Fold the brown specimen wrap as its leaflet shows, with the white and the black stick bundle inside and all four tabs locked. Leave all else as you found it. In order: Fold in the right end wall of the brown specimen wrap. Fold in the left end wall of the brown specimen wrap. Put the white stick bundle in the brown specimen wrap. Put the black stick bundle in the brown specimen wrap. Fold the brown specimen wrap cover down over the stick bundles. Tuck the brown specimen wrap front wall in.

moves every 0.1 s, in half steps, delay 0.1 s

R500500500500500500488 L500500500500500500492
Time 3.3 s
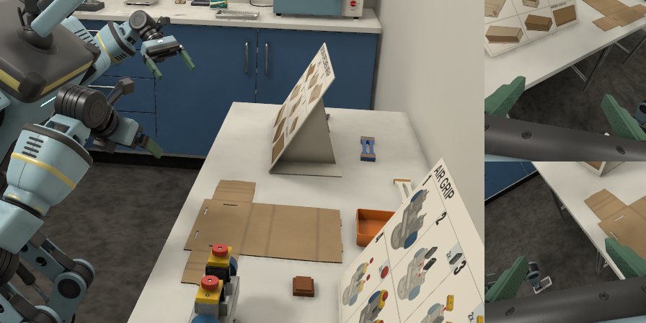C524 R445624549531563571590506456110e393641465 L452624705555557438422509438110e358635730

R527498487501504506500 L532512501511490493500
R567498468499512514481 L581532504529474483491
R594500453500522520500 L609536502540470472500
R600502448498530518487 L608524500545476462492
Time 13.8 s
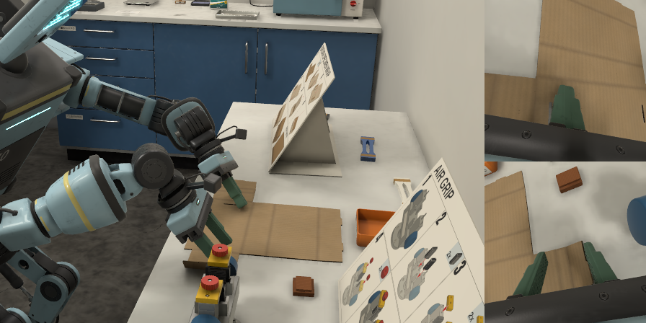C524 R495654493560580502488511401053e391636476 L503662557554575462471474408000e451642649

R497528468
R497538468
R500536482
R502524498
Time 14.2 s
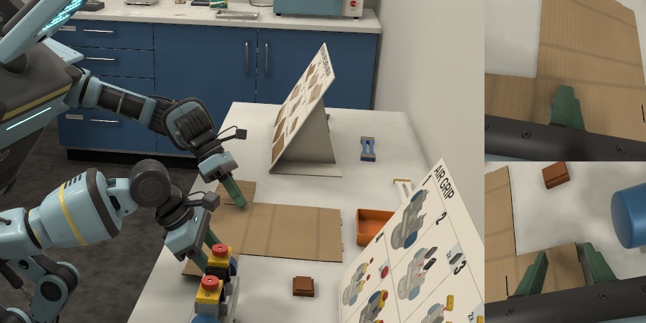C524 R494660487559580503489512401052e389639474 L503662557554575461471474408000e451642649

R503510510
R504498518500500500496
R504482518
R503470514500500500488
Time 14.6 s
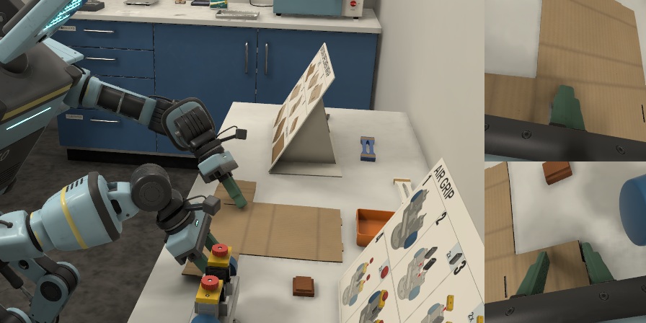C524 R495661489559580503489512401049e389640475 L503662557554575461471474408000e451642649

R503470516
R502478520500500500485
R504486518494500501500
R503498516488498503487
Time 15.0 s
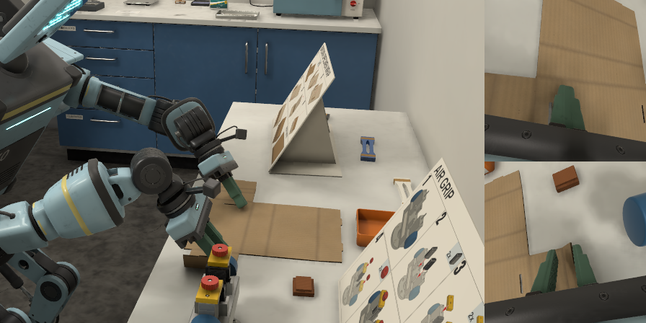C524 R495655491560580502488512401023e390637475 L503662557554575462471474408000e451642649

R503508510482498504500
R501516506476500504500
R500526502476500504500
R500534500482500504500
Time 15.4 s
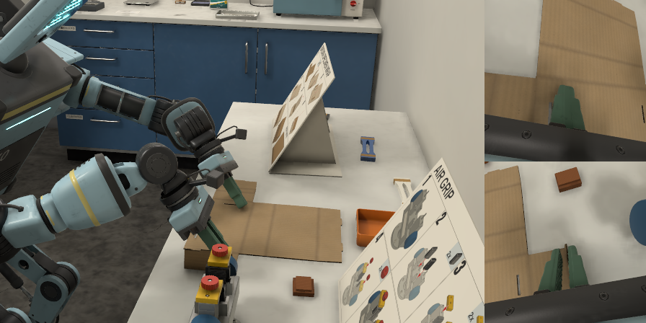C524 R495655493559580490488496401011e393636477 L503662557554575461471474408000e451642649

R500538500486500503500
R502528498490500501503
R502512498494500501500
R500506498498500500495
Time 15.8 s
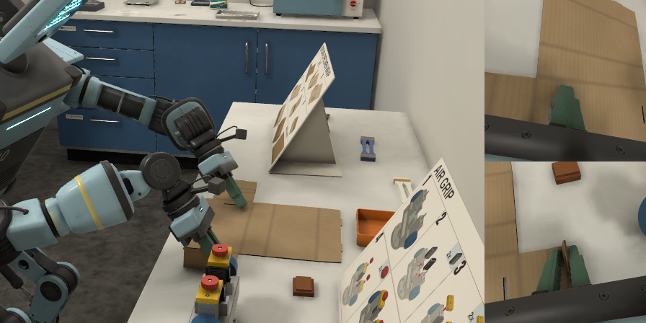C524 R495661493557580482488487402014e393637478 L503662557554575461471474408000e451642649

R502502500
R502502498500500502495
hold
hold
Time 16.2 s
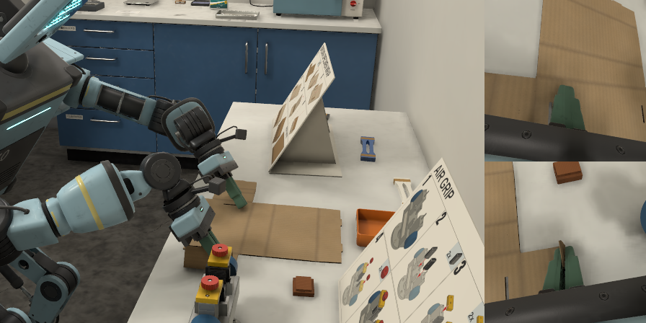C524 R495661494557580482489487402003e393637478 L503662556554574461471473408000e451642649

hold
R500500498490500503500
R500496502482500504500
R501486510470500505500
R502480520460498506500
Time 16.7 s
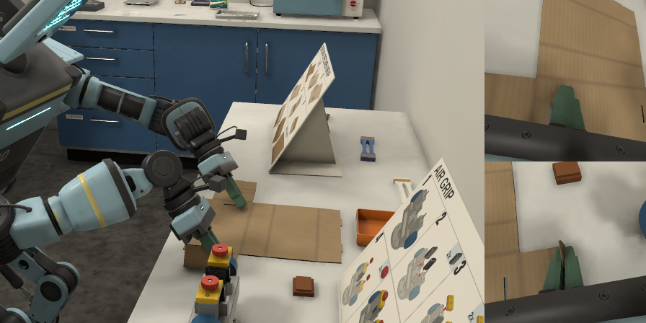C524 R495660494557579477488480403003e394637479 L503662556554574461471473408000e451642649

R505484530460498506500
R508492537466498505500
R508498537474496504500
R505500532482496504500e518484520
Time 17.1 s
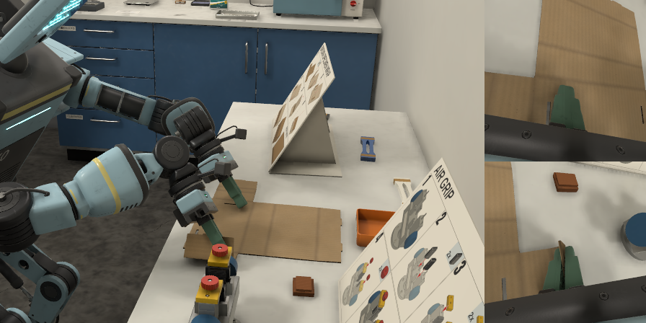C524 R495656497554570453488452413003e400633485 L503661557555574462471474408000e451642649

R504484524492496503500e513470509
R504464518e508464503
R504456526e511464509
R505458536e513458515
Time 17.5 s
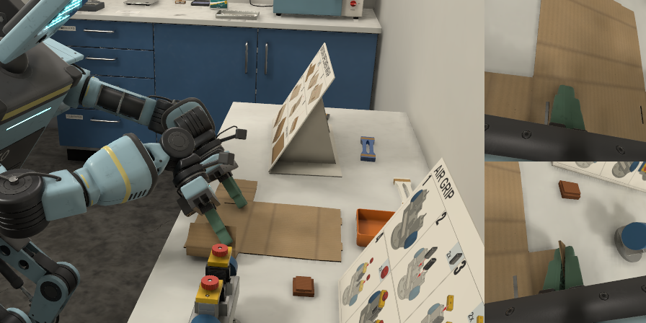C524 R496652502553567447490443418003e403627488 L503662557554575462471474408000e451642649

R506468544e516464521
R506480546498498500500e519480528
R506492538e514492525
R505496528498498500510e507490515
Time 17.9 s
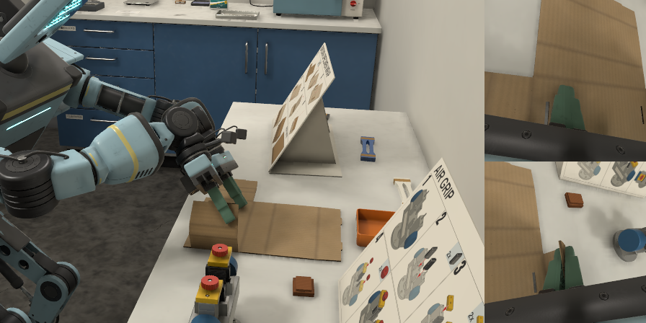C524 R497646509553567447490444418003e407620493 L503662557554574461471474408000e451642649

R501500514e502490504
Re500496498
hold
R502498498504498500511
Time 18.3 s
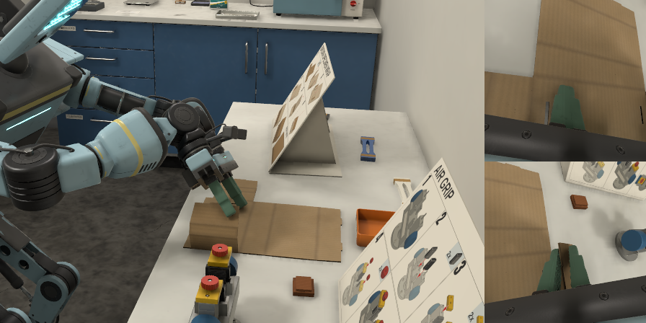C524 R497645514553566446490442419013e408619495 L503662557554574461471474408000e451642649

R502486498516500499500
R501472494530500497512
R501462486537498492500
R498460476539496486510
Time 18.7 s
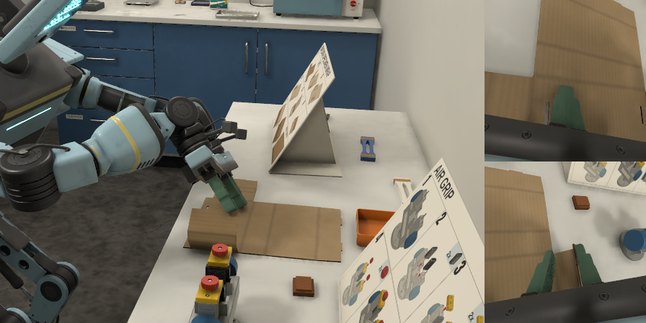C524 R497641514554571455490452413036e407618493 L503662557554575461471474408000e451642649

R500470458542494478500
R504480437544494472500
R503494421541496468500
R501504422537498470500
